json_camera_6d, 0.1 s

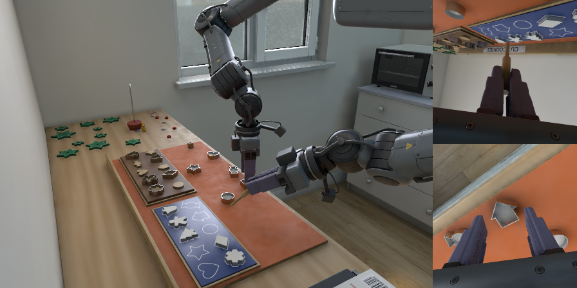R 90 84 948, 3 92 39, 7 38 -92, 51. L 83 91 723, -81 37 45, -31 38 -87, 11. Base. Camera 499, -3 -92 -39
{"right": {"position": [0.090, 0.084, 0.948], "rotation": [0.997, -0.056, 0.056, 0.074, 0.384, -0.921], "gripper": 0.051}, "left": {"position": [0.083, 0.091, 0.723], "rotation": [0.495, 0.847, 0.193, -0.312, 0.381, -0.870], "gripper": 0.011}, "base": [0.000, 0.000, 0.000]}

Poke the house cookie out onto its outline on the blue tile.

{"right": {"position": [0.091, 0.086, 0.951], "rotation": [0.997, -0.057, 0.057, 0.075, 0.383, -0.921], "gripper": 0.051}, "left": {"position": [0.083, 0.090, 0.723], "rotation": [0.495, 0.847, 0.193, -0.312, 0.381, -0.870], "gripper": 0.000}, "base": [0.000, 0.000, 0.000]}
